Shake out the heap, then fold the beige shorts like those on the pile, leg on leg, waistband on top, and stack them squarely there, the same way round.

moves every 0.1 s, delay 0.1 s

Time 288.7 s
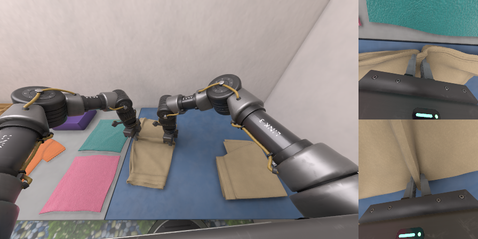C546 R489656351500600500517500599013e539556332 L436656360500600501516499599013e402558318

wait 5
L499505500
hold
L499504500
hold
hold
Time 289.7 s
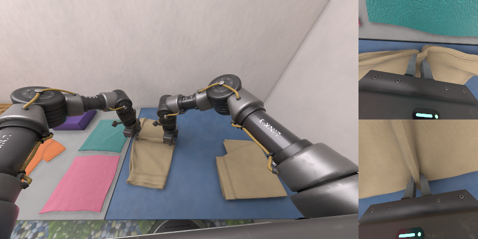C546 R489656351500600500517500599012e539556332 L436656360500600501516499599013e401558318

hold
L499505500
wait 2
R500501501 L499502500
R501498501 L499498500
R501492501 L499493500
R500485500 L499486500
R500478500 L500479500
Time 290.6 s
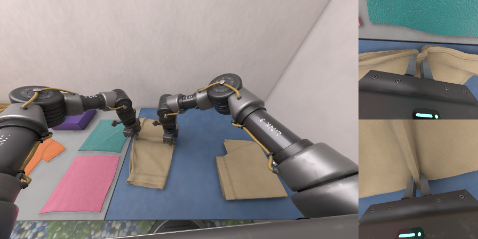C546 R489655350500600500517501599012e540555331 L436655359500600500516499599012e401557317

R501475499 L500475500
R501473500 L501473500
R500474500 L500473500
R500474500 L500473500
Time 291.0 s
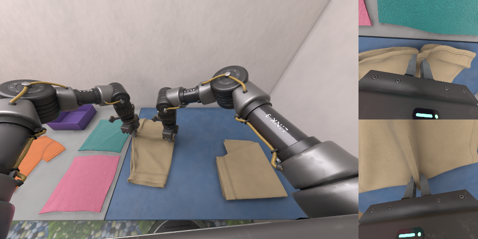C546 R489646350500600500517500599012e541549332 L436646359500600501516499599012e400552317

R500473500 L500473500
R501473500e502478498 L500473500e502476499
R501473499 L500473499e503471498
R500473499 L500473499
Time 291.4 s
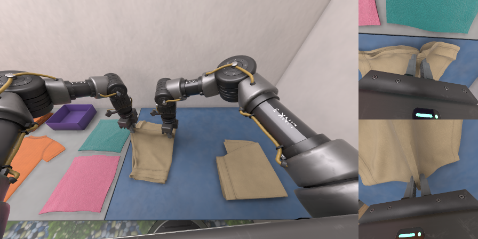C546 R489636350500600500517500599012e543542331 L436636359500600501516499599012e399545316

R500473499 L500473500
R500473500 L500473500
R500474500 L500473500e503478497
R500473500 L500474500e505474496
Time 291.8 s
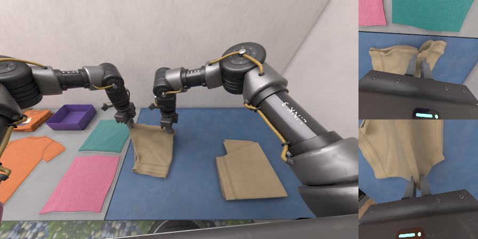C546 R489626350500600500517500599012e544534330 L436626359500600501516499599012e399536315

R501473500 L500473500e506474496
R501473500 L500473499
R500473500e499477493 L500473500
R500473500e498473491 L500473500e504480495
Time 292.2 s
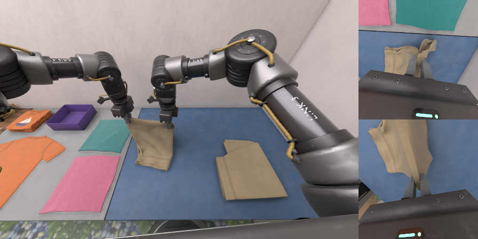C546 R489616350500600500517500599012e544528329 L436616359500600500516500599012e400527313

R500473499 L500473499e507476494
R500473499 L500472499e507475493
R501473499 L500473499e505481494
R501473500 L500473500
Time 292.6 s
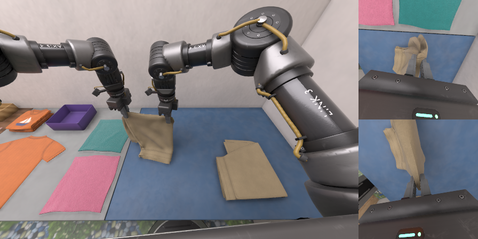C546 R489605350500600500517500599012e544519325 L436606359500600500516500599012e402519310

R500474500e498479490 L500474500
R500477500e496478488 L500477500e507482494
R500480500e497481489 L500480500e509481494
R500485499 L500485500e508485495
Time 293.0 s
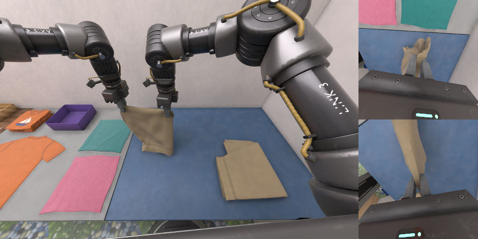C546 R489596350500600499517501599012e544511322 L436596359500600500516500599012e403512308

R501489500 L501489500
L500495500
hold
R499499500
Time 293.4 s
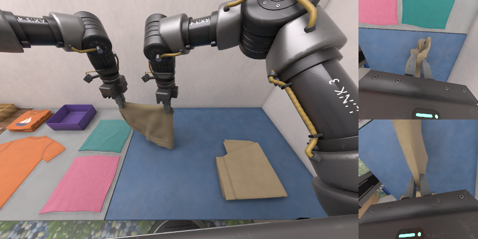C546 R489591350500600500517500599012e543508320 L436591359500600501516499599012e405508306

hold
hold
hold
hold
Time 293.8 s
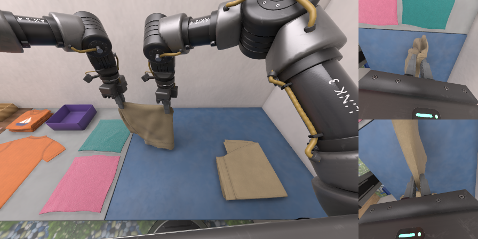C546 R489591350500600499517501599012e543508320 L436591359500600500516500599012e405508306

hold
hold
hold
hold
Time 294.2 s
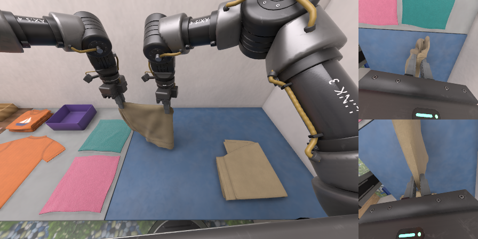C546 R489591350500600500517500599012e543508320 L436591359500600500516500599012e405508306

hold
hold
hold
hold
